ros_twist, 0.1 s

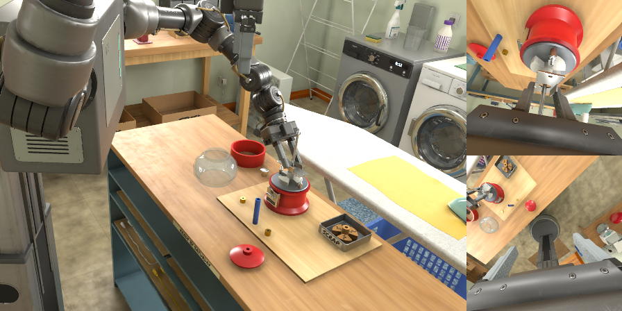R 379 -77 579, 0 0 -100, 0 -100 0, 110. L 604 275 154, 35 -62 -70, 87 49 0, 37. Base. Camera 283 -896 828, 11 87 -49, 99 -7 8

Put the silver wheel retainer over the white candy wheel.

right_twist: {linear: {x: 0.000, y: 0.000, z: 0.000}, angular: {x: 0.00, y: 0.00, z: 0.00}}
right_gripper: {position: 0.110}
left_twist: {linear: {x: 0.002, y: 0.002, z: -0.022}, angular: {x: 0.00, y: 0.00, z: 0.00}}
left_gripper: {position: 0.032}
cmd_vel: {linear: {x: 0.000, y: 0.000}, angular: {z: 0.00}}
